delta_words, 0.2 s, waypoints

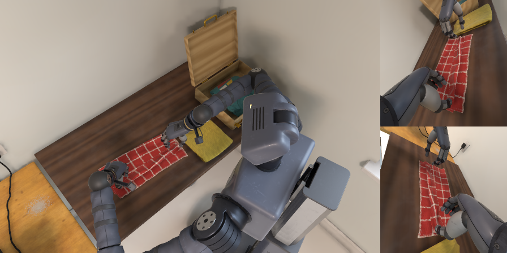R -22 1199 733, -1 100 1, -100 0 -7, 38, tips 15 20 124, 21 73 125, 4 73 125, -13 74 122, -28 76 109. L -224 1199 564, 0 100 0, -21 0 -98, 38, tips 15 -20 125, 21 -73 126, 4 -73 125, -12 -74 122, -27 -76 109. Base. Camera 1266, 3 82 57, 100 -4 0

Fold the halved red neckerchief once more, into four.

R right 10 up 2 near 6 ccw 7 close 1t500500500i500500500m500500500r500499500l500500500 L right 2 up 2 near 10 cw 8 open 1t500500500i500500500m500500501r500500500l500499500
